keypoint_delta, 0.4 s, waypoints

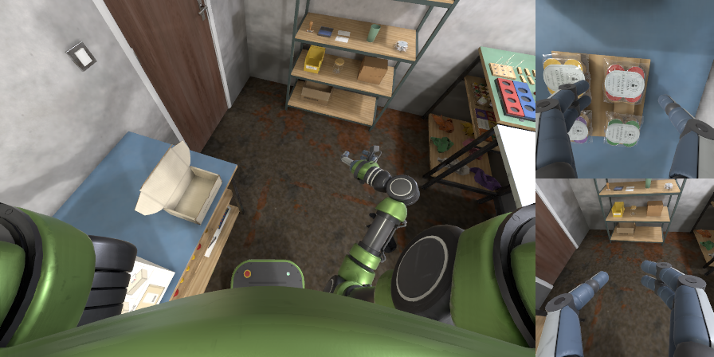R 333 614 428, 11 51 85, 99 0 -13, 45, tips 0 -31 145, 12 30 146, -12 30 146. L -893 779 -47, -6 98 -16, -94 0 34, 95, tips 0 57 146, 12 -56 147, -12 -55 147. Base. Head 0 62. Camera 1696, 0 88 47, 100 0 0

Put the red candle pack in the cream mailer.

R500500500495500501504500500t500500500i500500500m500500500 L498568495496500503504500498t500500500i500500500m500500500 B500500500
